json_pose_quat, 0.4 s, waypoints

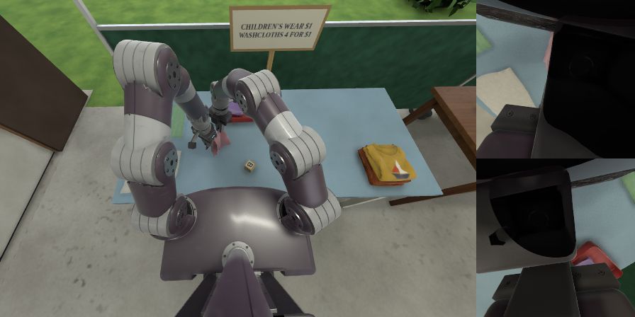R 481 72 171, -7 10 -99, 57 82 5, 9. L 401 128 170, 5 1 -100, -58 -81 -4, 7. Base. Camera 2 -1 843, 42 -1 -91, -3 -100 0
{"right": {"position": [0.481, 0.072, 0.171], "rotation": [0.048, -0.299, -0.952, -0.040], "gripper": 0.009}, "left": {"position": [0.401, 0.128, 0.170], "rotation": [0.012, -0.952, 0.305, -0.022], "gripper": 0.007}, "base": [0.000, 0.000, 0.000]}

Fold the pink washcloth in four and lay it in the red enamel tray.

{"right": {"position": [0.490, 0.049, 0.182], "rotation": [0.036, -0.400, -0.914, -0.060], "gripper": 0.005}, "left": {"position": [0.426, 0.122, 0.182], "rotation": [0.025, -0.913, 0.407, -0.030], "gripper": 0.006}}
